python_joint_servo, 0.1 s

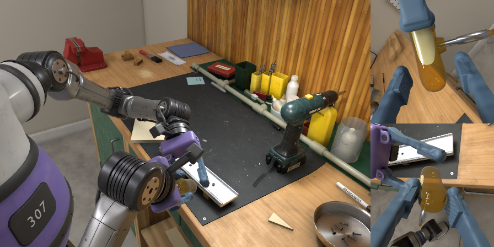R joints 49 2 -44 107 -125 88 43, 437 106 1045, 15 71 -69, 54 -64 -55, 31. L joints 9 49 -14 126 -91 47 -61, 443 156 1004, 42 -85 -32, -86 -27 -43, 54. Torso joints 245. Camera 571 -353 1513, -22 81 -55, 97 26 0
right.servo_j([0.854, 0.042, -0.762, 1.870, -2.175, 1.540, 0.743])
right.gripper.move(0.031)
left.servo_j([0.158, 0.848, -0.244, 2.194, -1.592, 0.822, -1.065])
left.gripper.move(0.054)
torso.move(0.245)

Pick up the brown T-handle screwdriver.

right.gripper.move(0.021)
left.gripper.move(0.055)
